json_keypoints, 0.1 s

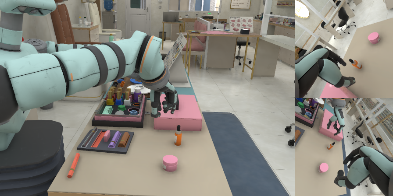R 500 -299 192, 0 0 -100, 76 65 0, 11, tips 14 23 90, 15 56 92, 5 37 62. L 574 -86 114, 2 -4 -100, -69 73 -4, 23, tips 13 -14 104, 13 -64 106, 5 -36 62. Base. Camera 331 -881 466, 20 91 -35, 98 -21 2
{"right": {"points": [499.5, -298.8, 311.9, 487.9, -309.1, 191.9, 511.3, -289.3, 191.9], "thumb": [14.4, 23.1, 90.4], "index": [14.6, 56.0, 91.7], "middle": [5.4, 36.7, 62.1]}, "left": {"points": [572.2, -80.9, 234.3, 559.2, -70.2, 113.5, 588.9, -101.5, 115.3], "thumb": [13.1, -14.3, 104.5], "index": [13.1, -63.8, 105.7], "middle": [5.3, -36.2, 61.8]}, "base": [0.0, 0.0, 0.000]}

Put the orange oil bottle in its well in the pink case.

{"right": {"points": [499.5, -299.1, 311.8, 488.0, -309.1, 191.8, 511.2, -289.5, 191.8], "thumb": [14.9, 22.5, 90.5], "middle": [5.4, 36.7, 61.8]}, "left": {"points": [596.4, -118.8, 228.9, 581.0, -106.0, 108.6, 613.0, -134.7, 109.2], "thumb": [13.0, -14.2, 104.5], "index": [13.2, -63.7, 105.7], "middle": [5.1, -36.1, 61.7]}, "base": [0.1, -0.1, 0.000]}
